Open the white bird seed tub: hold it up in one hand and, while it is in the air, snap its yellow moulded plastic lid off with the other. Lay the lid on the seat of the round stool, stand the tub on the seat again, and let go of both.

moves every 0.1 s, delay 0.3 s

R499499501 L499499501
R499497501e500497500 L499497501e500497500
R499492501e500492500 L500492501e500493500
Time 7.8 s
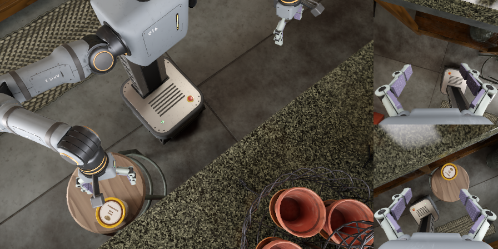C576 R443687255506594466402499480106e370658309 L582699384529594484440505420106e554650474

R499484501e500484500 L500484501e501486500
R500475501e500472503 L500475501e497473499
R500467501e501460507 L499468501e492461499
R499465501e501456508 L499466501e491458498
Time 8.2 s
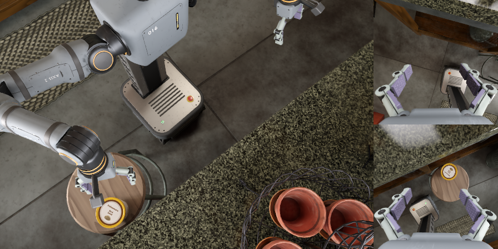C576 R443685255506594466402499480106e371657309 L582697384529594484440505420106e554649474

R499468501e501463505 L499468501e495464499
R499471501e500470501 L500471501e498470499
R500473501e500474499 L500473501e501474500
R500473501e500475499 L500473501e501474500
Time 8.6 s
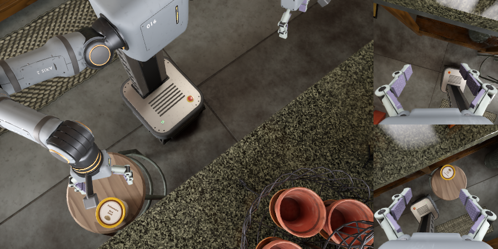C576 R443675255506594466402499480106e371645311 L582687384529594484440505420106e552638473

R500472501e500473500 L499473501e501474500
R499471501e500471501 L499471501e499472500
R499473501e500475499 L499473501e502475500
R499479501e499489491 L500479502e509487501
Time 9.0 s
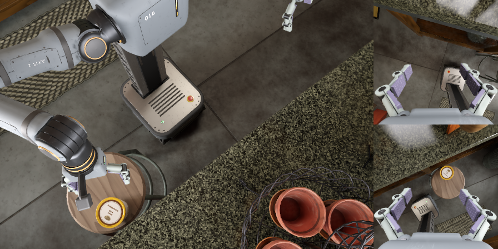C576 R443666255506594466402499480106e371635311 L582678384529594484440505420106e552628473

R499488501e499498491 L500488501e510496501
R500495501
hold
hold
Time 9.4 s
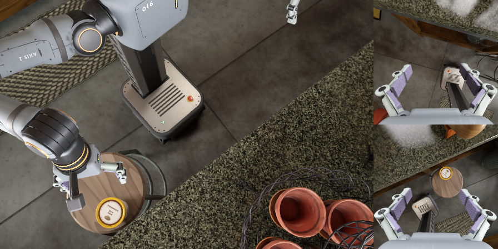C576 R443657255506594466402499479106e371627311 L582669384529594484440505420106e553620473

hold
hold
R500505500499500501500 L498501502500498502500
R501513498498501502500 L497505502499496504500
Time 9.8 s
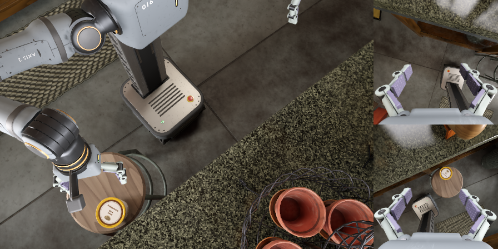C576 R443657255506594466402499480106e371627309 L582669384529594484440505420106e554619473

R504528495497502505500 L493511502499492509500
R505540493495503507500 L491516502499488513500
R507550492494504508500 L489520504499485516500
R506554493492504507500 L488521504500483517500
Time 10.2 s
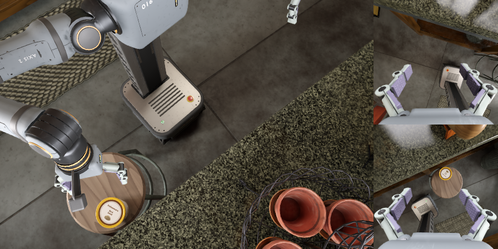C576 R443659255504594465402497480106e371629308 L581670384527595485442503418106e554620473

R505555494491504506500e509550479 L486522503500483518500
R505555495491504505500e507555483 L487522504501483518500e513525495
R502556496490504504500e506542490 L485521503502483518500e514534496
R501556497490504503500e503526496 L486521503502484518500e512527495
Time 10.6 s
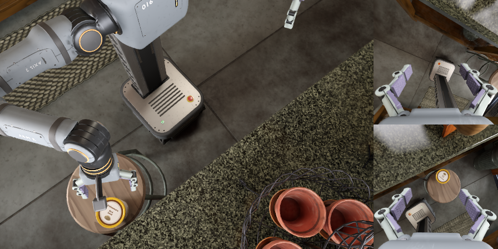C576 R446676251494591459402487485106e373636303 L578677385512598487458493410106e560629473

R500556500489504502500e501514499 L487521503503483518500e508519496
R497556501489503500500e499525502 L487520503503484518500e506518496
R495556502489503499500e497533506 L486519503504483518500e509541494
R492556503489503498500e495552514 L486519502504484518500e511564489
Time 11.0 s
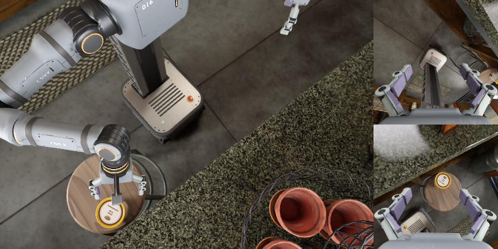C576 R447696249488585449402481492106e375651298 L573684385492599489479488403106e565638471

R489556505488503497500e492549519 L486519500505484517500e508568487
R487555506487503496500 L486519500506484517500e503554488
R483553508487503495500 L486519500506484517500
R479552509486503494500 L485519499506485518500
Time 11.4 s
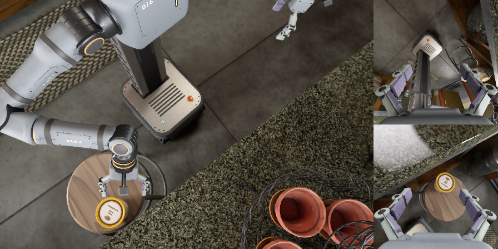C576 R446716250486578439402481498106e374661300 L569691385473596490501490400106e568651469

R476550510486503493500 L486518498506485518500
R473549510485502493500 L486518497507485518500
R472547509484501493500 L487517497508485518500
R470546508483499493500 L486517496508486518500
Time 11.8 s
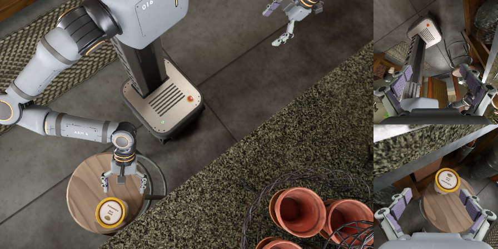C576 R440734252488568428401487504106e370677310 L564698384455589490521500402106e568665466

R471544503482497493500 L486517495508486518500
R474542498482494495500 L486517494508486518500
R481536493485493497500 L487517493509486518500
R488528492488492499500 L488516492509487518500
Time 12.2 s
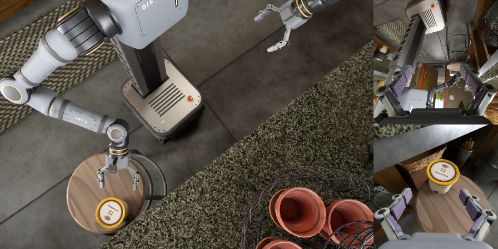C576 R431751255492554416400497507106e366691331 L560704383439578489536515408106e566679462

R495517493493494500500 L488516491510487518500
R498508495 L488516491510488518500
R499502498 L487515491510488517500
L488514492509489516500
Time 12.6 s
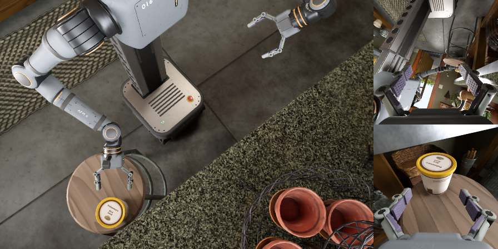C576 R424763253501539408400501499106e368699347 L556710380425565485545533417106e561691459

L491511494507492512500
L494507496505494508500
L497503498
R500499500499500500500
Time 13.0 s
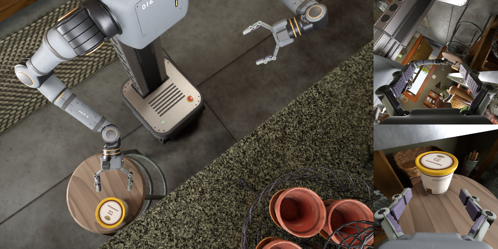C576 R424764252502538408400500497106e369700349 L552716377416550481547552429106e556700454

L499500501500500500500
hold
R499499501500500500500
hold
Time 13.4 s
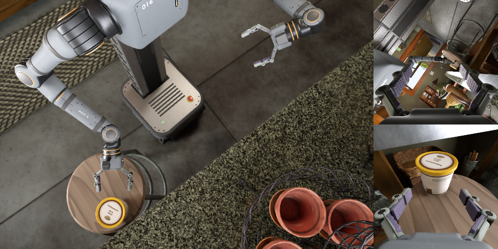C576 R424764252502538407400500497106e369700349 L551717376414547479547557432106e554703453

hold
hold
R500499500 L499498501
hold
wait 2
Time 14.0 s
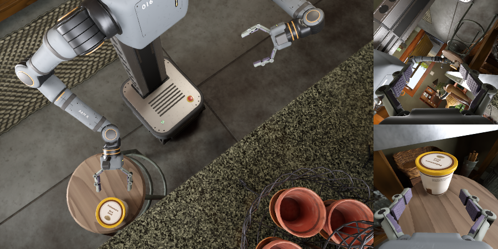C576 R424764252502537407400500497106e369700349 L551717376414547480547557432106e554703453

R500503494 L498502499502498503500
R500507485 L495505497504496507500
R500513473 L492510493507493512500
R500517465 L490513489509491516500
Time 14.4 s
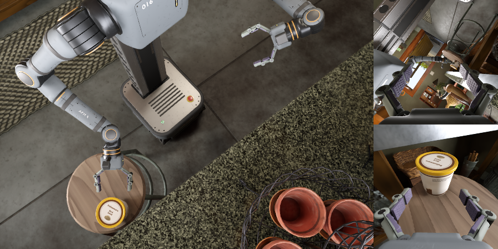C576 R424764252502537407400500497106e369700349 L551717376414547480547557432106e554703454

R500517465 L489516487511490518500
R500515468 L488516487512490519500
R500511474 L488516487512490519500
R500508479 L488515487512491518500
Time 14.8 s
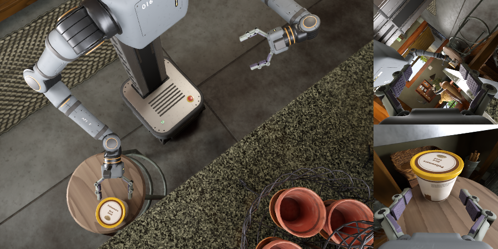C576 R424769242502537407400500497106e374705346 L548721373410536476543569441106e550707451

R500505486 L490513489510492515500
R499503492 L492509492507495511500
L496505496504497506500
R500499499
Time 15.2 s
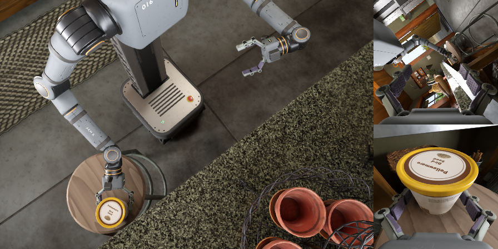C576 R424773233502537407400500497106e380710341 L544726368407519470531585457106e543713447

hold
R500499500500500500482
hold
hold
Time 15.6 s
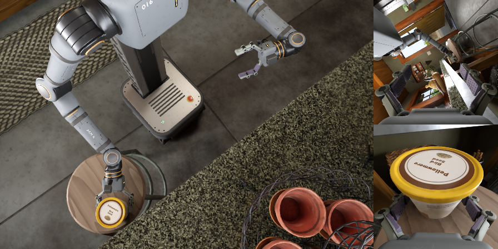C576 R424774232502537407400500497106e381710340 L543728367407513467526589462106e540716444

hold
hold
hold
hold
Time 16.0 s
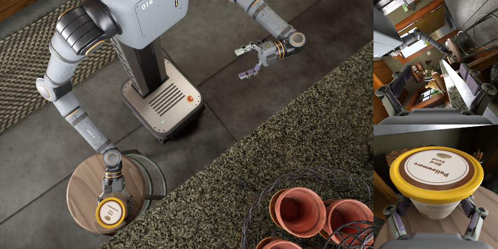C576 R424774232502537407400500497095e381710340 L543728367407514467526589462106e540716444

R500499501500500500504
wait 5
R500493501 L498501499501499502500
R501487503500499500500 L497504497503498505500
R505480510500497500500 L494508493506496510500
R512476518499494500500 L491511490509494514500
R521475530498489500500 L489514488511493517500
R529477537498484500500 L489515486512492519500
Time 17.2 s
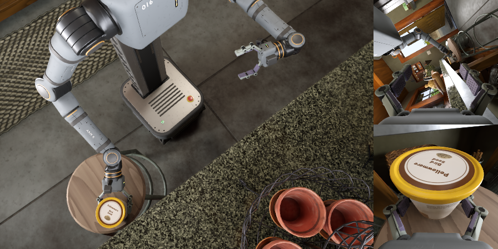C576 R424773232502538408400500497095e380710340 L543729366407512466525590464106e540716444

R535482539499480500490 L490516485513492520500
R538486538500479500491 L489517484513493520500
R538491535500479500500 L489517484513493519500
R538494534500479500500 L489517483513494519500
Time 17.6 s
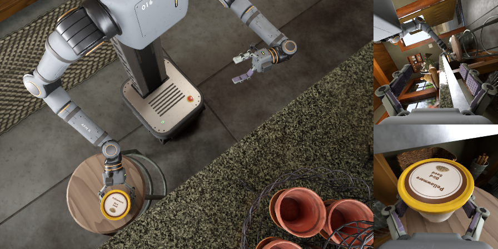C576 R430766240512537408401500487097e373704342 L539733362408499460510597476106e534720441

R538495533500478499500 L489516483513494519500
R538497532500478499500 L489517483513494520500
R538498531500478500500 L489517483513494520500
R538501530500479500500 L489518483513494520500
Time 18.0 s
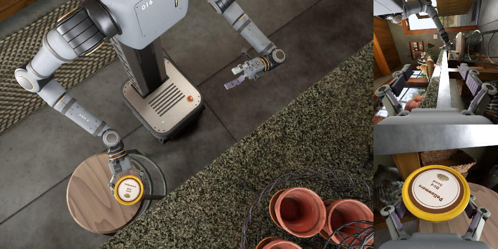C576 R443763252534537414407499463098e370700346 L536739356414485452488599492106e528723436

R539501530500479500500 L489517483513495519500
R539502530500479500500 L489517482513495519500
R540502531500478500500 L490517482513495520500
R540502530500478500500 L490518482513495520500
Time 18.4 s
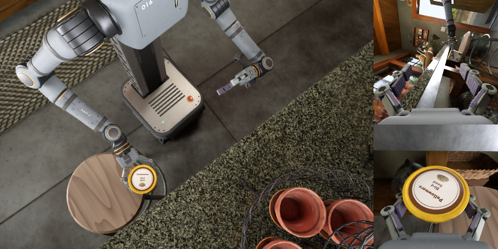C576 R456763262554537425419500441098e370701349 L532745349422473443464593505106e523725432

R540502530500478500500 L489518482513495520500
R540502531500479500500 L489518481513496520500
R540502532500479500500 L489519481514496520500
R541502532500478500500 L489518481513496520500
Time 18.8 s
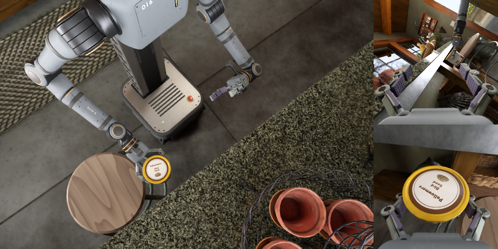C576 R468764270569538438433500426098e374706353 L529751344432466435445582515106e518726427

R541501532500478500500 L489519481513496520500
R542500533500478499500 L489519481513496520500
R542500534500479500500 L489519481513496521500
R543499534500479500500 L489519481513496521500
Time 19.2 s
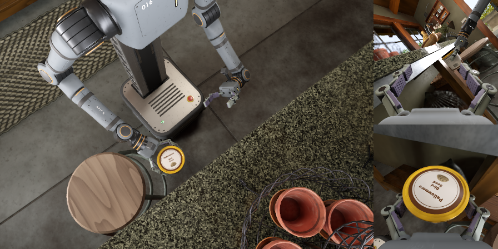C576 R483766282583538459456500410098e382712356 L524758336445462425424561525106e513726423

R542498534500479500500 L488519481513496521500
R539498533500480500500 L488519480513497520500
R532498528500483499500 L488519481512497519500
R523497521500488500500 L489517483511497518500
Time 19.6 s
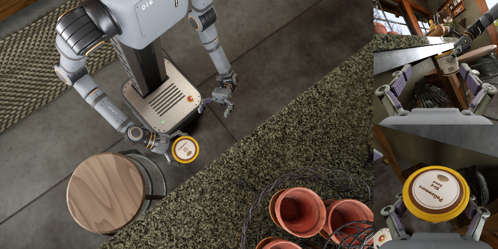C576 R498767292591538481480500402098e393719359 L521765329459462417411536528106e510726418

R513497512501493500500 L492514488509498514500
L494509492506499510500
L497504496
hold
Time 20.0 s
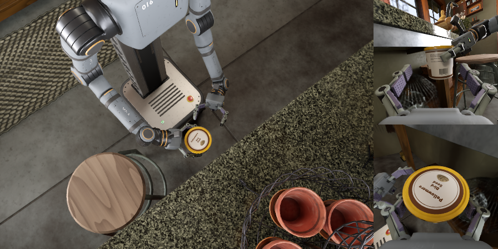C576 R509767302593537500500500400098e404723360 L517772322470466411405510528106e507726414

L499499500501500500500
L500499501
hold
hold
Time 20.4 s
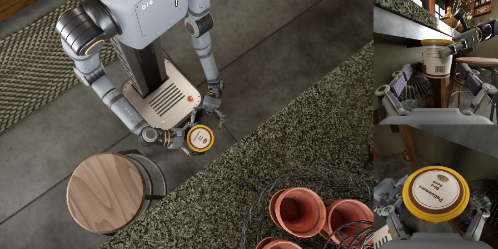C576 R511767303593538503503500400098e405723360 L515774320474468409404500527106e507725411

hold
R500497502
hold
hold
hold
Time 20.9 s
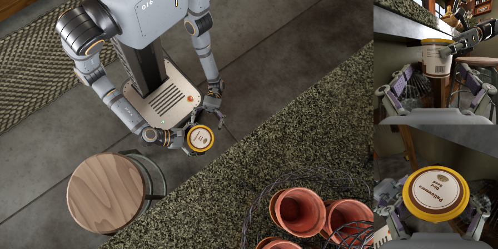C576 R511767303593538503503500400098e406723360 L515774320474469409404500527106e506725412

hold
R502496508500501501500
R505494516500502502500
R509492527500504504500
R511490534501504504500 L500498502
